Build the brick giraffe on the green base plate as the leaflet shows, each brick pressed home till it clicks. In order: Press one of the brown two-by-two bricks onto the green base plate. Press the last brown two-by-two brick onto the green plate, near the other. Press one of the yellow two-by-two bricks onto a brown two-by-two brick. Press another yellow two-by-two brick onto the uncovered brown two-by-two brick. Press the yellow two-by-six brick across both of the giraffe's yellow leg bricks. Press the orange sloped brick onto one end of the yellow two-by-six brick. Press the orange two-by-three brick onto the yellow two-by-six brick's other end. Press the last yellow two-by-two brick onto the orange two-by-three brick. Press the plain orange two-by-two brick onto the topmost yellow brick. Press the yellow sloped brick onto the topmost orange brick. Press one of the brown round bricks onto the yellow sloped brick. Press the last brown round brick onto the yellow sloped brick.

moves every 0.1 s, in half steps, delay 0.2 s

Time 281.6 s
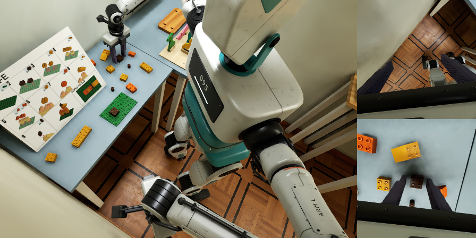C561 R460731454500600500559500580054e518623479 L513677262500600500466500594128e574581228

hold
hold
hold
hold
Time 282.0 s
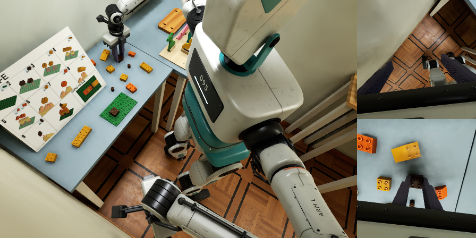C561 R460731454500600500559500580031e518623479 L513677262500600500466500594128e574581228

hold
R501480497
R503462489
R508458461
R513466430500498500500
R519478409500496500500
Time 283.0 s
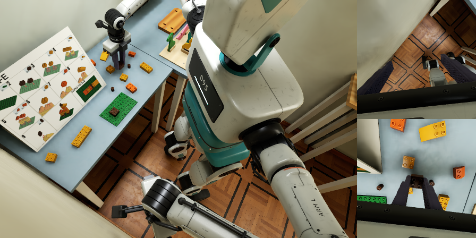C561 R465721428500600500556500583031e514625478 L513677262500600500466500594128e574581228

R522496393500494500500e431522463
R522498393499494498500
R519496395
R522504400499496498500
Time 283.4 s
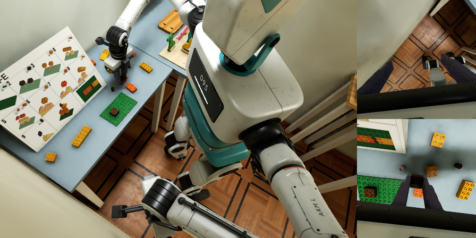C561 R469721408500600501553500585031e504629472 L513677262500600500466500594128e574581228

R519510411498496501500
R513518442
R505524472
R502518492
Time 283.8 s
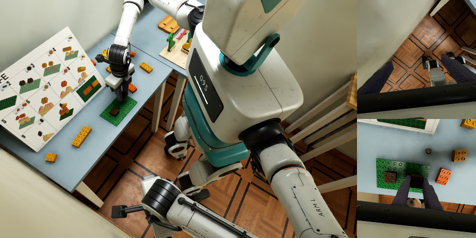C561 R473722388500600500551500586031e488635460 L513677261500600500466500594128e574581228

hold
R500500500
hold
hold
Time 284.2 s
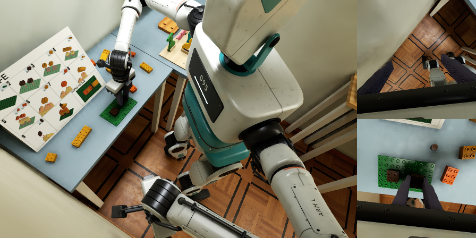C561 R474725386500600500551500586031e486637457 L513676262500600500466500594128e574581228

R498508501
R498516501
R500516500
R500512500
R500510500
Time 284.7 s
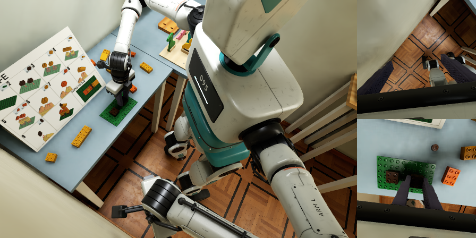C561 R473727386500600500551500586031e486638457 L513677262500600500466500594128e574581228

R500510500
R499516498
R500524500
R500526500
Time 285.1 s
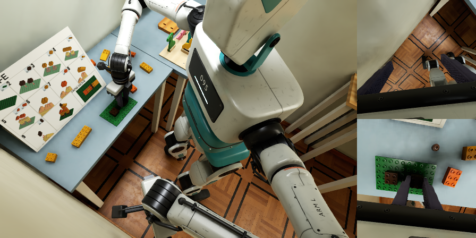C561 R473728386500600500551500586031e486639457 L513676262500600500466500594128e574581228

hold
hold
R500510500
R500502500500500500515
hold
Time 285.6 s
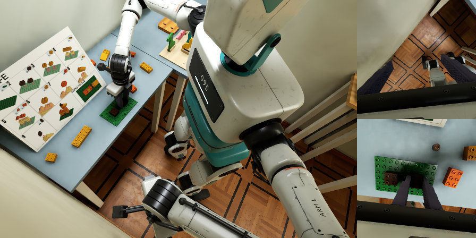C561 R473730386500600500551500586031e486639456 L513677262500600500466500594128e574581228

R500500500
hold
hold
hold
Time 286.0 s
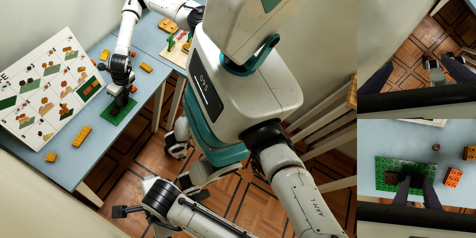C561 R473729386500600500551500586043e486639456 L513676262500600500466500594128e574581228

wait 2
R498482497
R491462489501500502508
R471452468502496503500
R452454447504492507500e456488447
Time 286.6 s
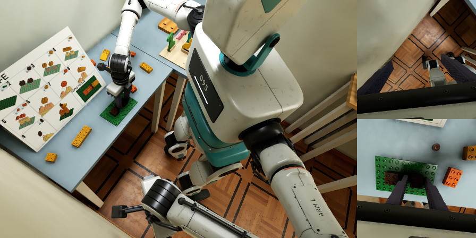C561 R473728385500600500551500586046e486639456 L513676262500600500466500594128e574581228

R437464430506488510500
R431474422508486514500
R427482420507484517500
R427488420507484517500
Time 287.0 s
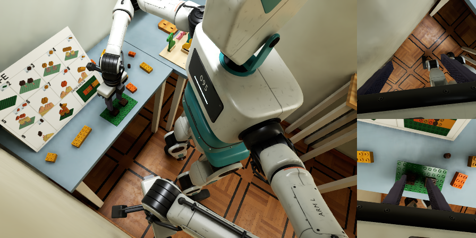C561 R464719375495600503546500589054e478637446 L513677262500600500466500594128e574581228

R427494420507484517500
R426500418505484518500
R426504418503482517500
R426504418503482517500
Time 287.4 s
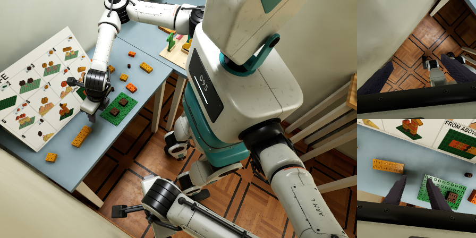C561 R446716355481598508534499594054e468637421 L513676262500600500466500594128e574581228

R426504418504484519500
R425506416504484519500
R425506416502484520500
R426508418501484518500
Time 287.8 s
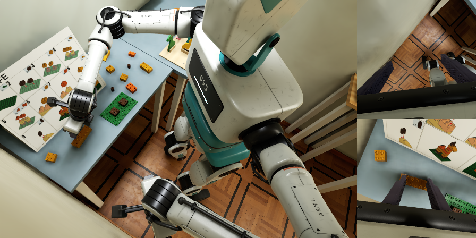C561 R432716339470595508523499597054e466638407 L513676262500600500466500594128e574581228

R432514424501486513500
R441520432499490510500
R461526455
R479528480
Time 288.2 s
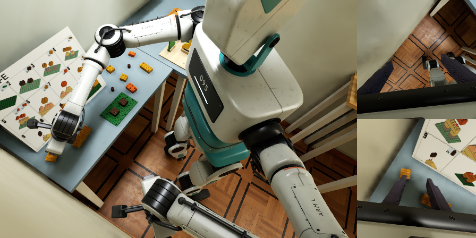C561 R416718322459591506513499599054e469639386 L513676262500600500466500594128e574581228

R492520493499500503500
hold
hold
hold
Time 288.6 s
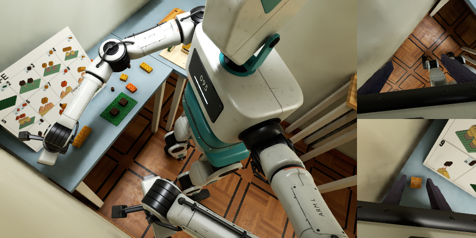C561 R411723315457590505511500599054e473642377 L513676262500600500466500594128e574581228

hold
R504518502
R506534503
R505534502
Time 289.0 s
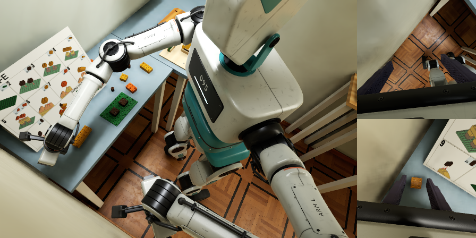C561 R411723315456590505511500599054e473643377 L513676262500600500466500594128e574581228

R502522499
R502510499
R500504500
hold
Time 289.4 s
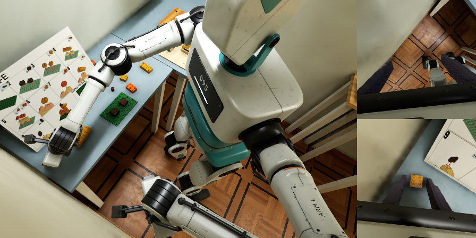C561 R412730315456590505511500599054e474646376 L513677262500600500466500594128e574581228

R500500500500498500467
R502500499
R500500500500500500500
hold
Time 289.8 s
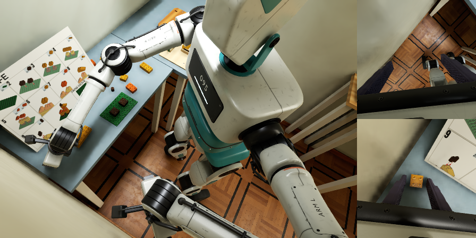C561 R412730316456590504510500600054e474646376 L513677262500600500466500594128e574581228

hold
hold
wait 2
R501482502
R507464508
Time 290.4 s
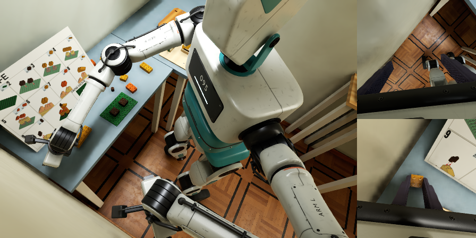C561 R412730315456590504510500599031e474646376 L513677262500600500466500594128e574581228

R525456527500506500500
R545460548501510497500
R560472565501514497500
R568482576502518499500
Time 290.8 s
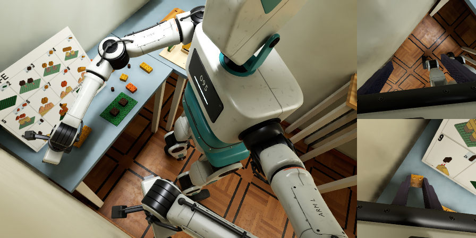C561 R414724318456590505512500599031e471642382 L513677261500600500466500594128e574581228

R573488580502520499500
R572490579502520499500
R572492579502520499500
R574492578502520499500
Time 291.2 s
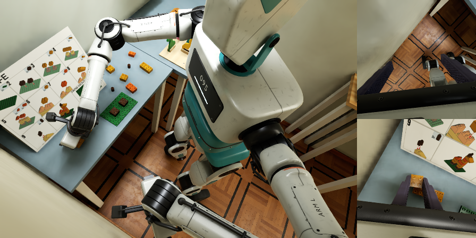C561 R428719333457590510523500597031e467639399 L513677262500600500466500594128e574581228

R575492579501520497500
R573492580501520497500
R575492579502520499500
R574494578502520499500
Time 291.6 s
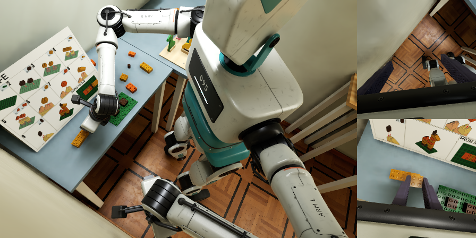C561 R444716350459590516537501593031e467638412 L513677262500600500466500594128e574581228

R568500572502516499500
R558508561502510499500
R537518541
R518522520
